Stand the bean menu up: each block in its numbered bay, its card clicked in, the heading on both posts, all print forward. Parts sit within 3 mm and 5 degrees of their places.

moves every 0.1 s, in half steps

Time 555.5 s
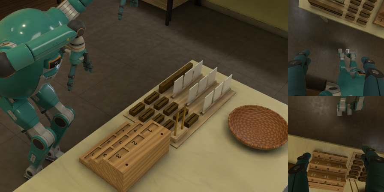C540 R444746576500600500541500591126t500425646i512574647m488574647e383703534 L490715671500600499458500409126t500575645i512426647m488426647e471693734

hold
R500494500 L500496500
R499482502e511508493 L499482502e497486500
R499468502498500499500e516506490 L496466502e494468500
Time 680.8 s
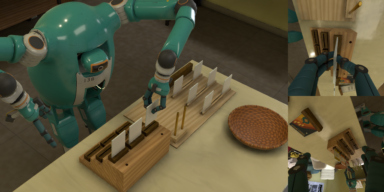C540 R432731485546588515468501595126t500425646i512574647m488574647e344679520 L520756540483598488576506435000t500507644i512492646m488492646e552684618

L492512491
L497506497
hold
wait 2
L501508498501498498500
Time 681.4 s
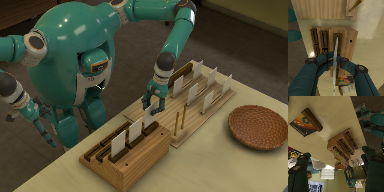C540 R432731485546588515468501595126t500425646i512574647m488574647e344679520 L519758539482598488576505435000t500507644i512492646m488492646e552685616

L501516498
L500520500
L500518500
L500514500
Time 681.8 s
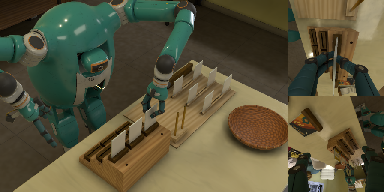C540 R432731485546588515468501595126t500425646i512574647m488574647e344679520 L519761539483598488576505436000t500507644i512492646m488492646e552686615

L500510500
Lt500479488i500519490m500519491
hold
hold
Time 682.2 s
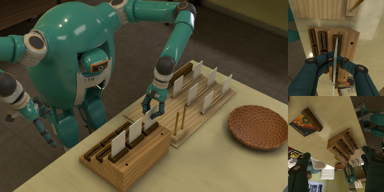C540 R432731485546588515468501595126t500425646i512574647m488574647e344679520 L519763539483598488576505436000t500507644i512492646m488492646e552687615

hold
L500508500
L500516500
L500520500
L502520501
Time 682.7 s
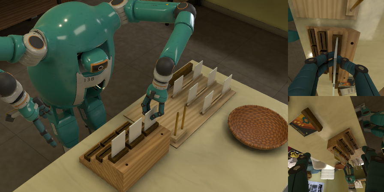C540 R432731485546588515468501595126t500425646i512574647m488574647e344679520 L519764539483598488576505436000t500507644i512492646m488492646e552688615

L502516501
hold
L500508500
L500502500
L500496500
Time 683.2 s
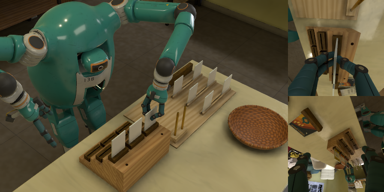C540 R432731485546588515468500595126t500425646i512574647m488574647e344679520 L519764539483598488576505436000t500507644i512492646m488492646e552688615

L500494500
L500492500
hold
hold
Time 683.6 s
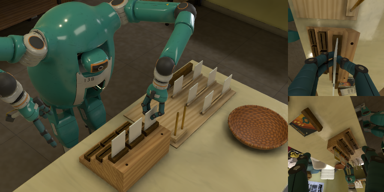C540 R432731485546588515468501595126t500425646i512574647m488574647e344679520 L519763539483598488576505436000t500507645i512492646m488492646e552687615

hold
hold
L500504500t500489495i500510496m500510496
L500508500t500500499i500501500m500501500
L500508500t500501500i500499500m500499500
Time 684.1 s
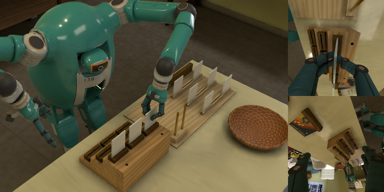C540 R432731485546588515468501595126t500425646i512574647m488574647e344679520 L519764539483598488576505436000t500509645i512492646m488492646e552688615

Lt500502500i500497500m500497500
Lt500503500i500496500m500496500
Lt500505500i500495500m500495500
Lt500506500
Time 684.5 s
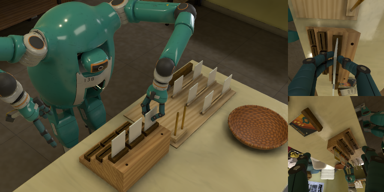C540 R432731485546588515468501595126t500425646i512574647m488574647e344679520 L519764539483598488576505436008t500513645i512487646m488487646e552688615

hold
L500498500
L500494500i500499500m500499500
L500486500
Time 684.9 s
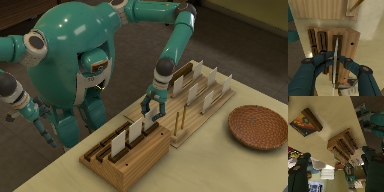C540 R432731485546588515468501595126t500425646i512574647m488574647e344679520 L519764539483598488576505436014t500516645i512486646m488485646e552688615

L500476500
L500460500
L501444498
L508442507
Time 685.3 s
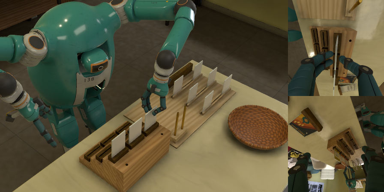C540 R432731485546588515468501595126t500425646i512574647m488574647e344679520 L520754539483598488576505436014t500516645i512485646m488485646e551684616

L522454524498500499500
L536474547
L551492567
L557508581500500500500e528494584
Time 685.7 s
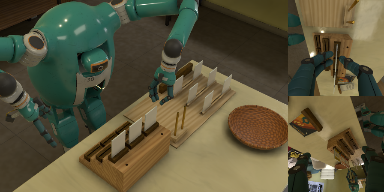C540 R432731485546588515468501595126t500425646i512574647m488574647e344679520 L528749550484598487576504436014t500516645i512485646m488485646e555681627

L558520583500500497500
L556528582
L555534584
L555536584500500500500
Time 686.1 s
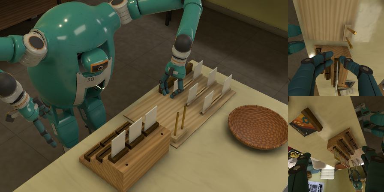C540 R432731485546588515468501595126t500425646i512574647m488574647e344679520 L540756568485598486576503436014t500516645i512485646m488485646e560682646

L553538582
L553538582498500499500
L555536581
L553536580
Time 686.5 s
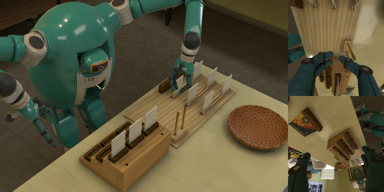C540 R432731485546588515468501595126t500425646i512574647m488574647e344679520 L552764585486598485577501436014t500516645i512485646m488485646e561686664

L553536582501500498500e488508569
L553536582e484504571
L553534582498500499500e481506568
L553534582
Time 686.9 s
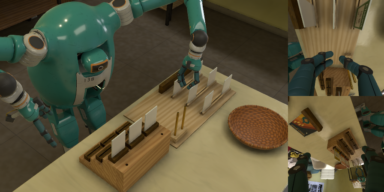C540 R432731485546588515468501595126t500425646i512574647m488574647e344679520 L563771603487598485577500436014t500516645i512485646m488485646e558688679

L555532584
L551534578501500498500
L545534570500500497500
L532534551
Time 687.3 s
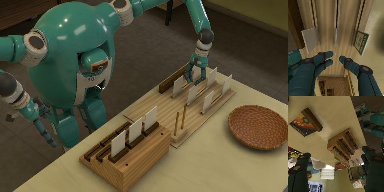C540 R432731485546588515468501595126t500425646i512574647m488574647e344679520 L574779619487598484577500436014t500516645i512485646m488485646e554690690

L519530530
L510522513
L503512505
hold
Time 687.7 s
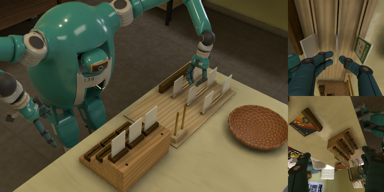C540 R432731485546588515468501595126t500425646i512574647m488574647e344679520 L576783622488598485577500436014t500516645i512485646m488485646e553691691

hold
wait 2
L500518497
L500538497500498500500
L500556500
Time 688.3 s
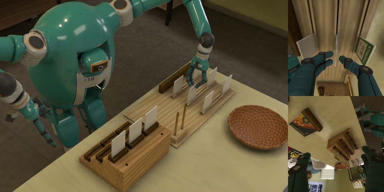C540 R432731485546588515468501595126t500425646i512574647m488574647e344679520 L575786622488598485577500436014t500516645i512485646m488485646e554692689

L502560501t500497500i500504500m500504500
L500546500t500496500m500505500
L500524500i500505500
L500508500t500496500i500505500m500505500
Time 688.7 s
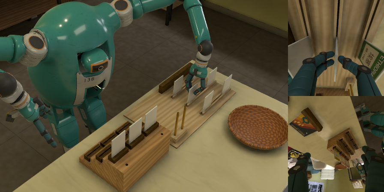C540 R432731485546588515468501595126t500425646i512574647m488574647e344679520 L576796621488598485577500436007t500513645i512489646m488489647e557696686

Lt500496500i500505500m500505500
Lt500496500i500505500m500505500
Lt500501500i500502500m500502500
Lt500492496i500506497m500506497
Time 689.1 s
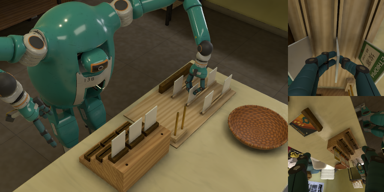C540 R432731485546588515468501595126t500425646i512574647m488574647e344679520 L576796622488598484577500436002t500511646i512492647m488492647e557696686

L500494500t500483491i500513493m500513493
L500486500t500476486i500518490m500518490
L501474498m500517491
L498466496
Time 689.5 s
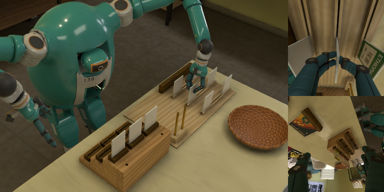C540 R432731485546588515468501595126t500425646i512574647m488574647e344679520 L576793622488598485577500436000t500509644i512494646m488494646e556695687

L482466482t500478488e497484500
L462470465e502486489
L445472445
L431472430502500501500
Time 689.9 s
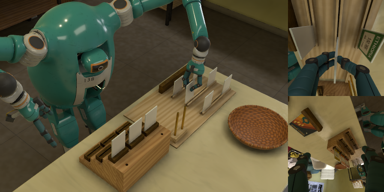C540 R432731485546588515468501595126t500425646i512574647m488574647e344679520 L569786615488598484577499436000t500509644i512494646m488494646e556692686

L423472424
L423472424
L425472425500502503500e516488438
L423472424
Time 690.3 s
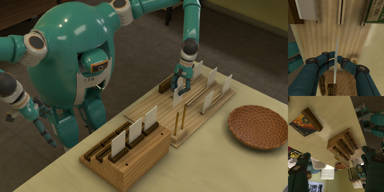C540 R432731485546588515468501595126t500425646i512574647m488574647e344679520 L552780598487598485577501436000t500509644i512494646m488494646e560691675

L423470424
L423472424
L426470423
L423472424
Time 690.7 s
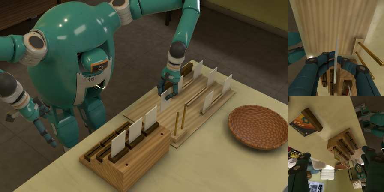C540 R432731485546588515468501595126t500425646i512574647m488574647e344679520 L536774582486598486577501436000t500509644i512494646m488494646e562689658

L423474424500500503500e494486403
L424478422e486484399
L424482422
L422484422
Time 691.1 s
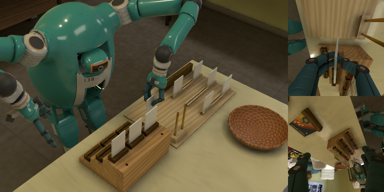C540 R432731485546588515468501595126t500425646i512574647m488574647e344679520 L519769565485598486577502436000t500509644i512494646m488494646e560686636

L422490422502500501500
L422494422
L420498421
L420500421499500502500e446504406
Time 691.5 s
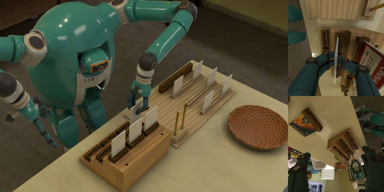C540 R432731485546588515468501595126t500425646i512574647m488574647e344679520 L502768549485598487576503436000t500509644i512494646m488494646e552687615

L424502419e439506411
L426502418499500502500
L428502415
L434500414502500501500
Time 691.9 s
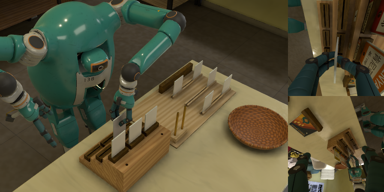C540 R432731485546588515468501595126t500425646i512574647m488574647e344679520 L486768531484598488576504436000t500509644i512494646m488494646e538690596

L444496415
L454498421499502502500
L472508444
L485516469
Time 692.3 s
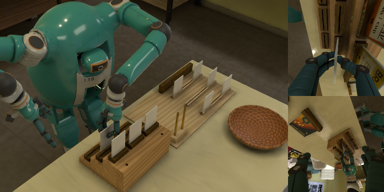C540 R432731485546588515468501595126t500425646i512574647m488574647e344679520 L476769515483598489576506435000t500509644i512494646m488494646e524695584

L496514486
hold
hold
hold
hold
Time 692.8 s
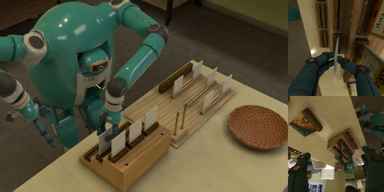C540 R432731485546588515468501595126t500425646i512574647m488574647e344679520 L475770513483598488576505435000t500509644i512494646m488494646e522697583

L499506502
L497514503
L497518503502500501500
L499516502
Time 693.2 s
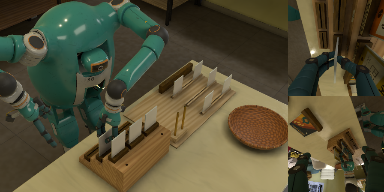C540 R432731485546588515468501595126t500425646i512574647m488574647e344679520 L475773514482598488576506435000t500509644i512494646m488494646e522698583

L500512500
L500508500
L500506500
hold
hold
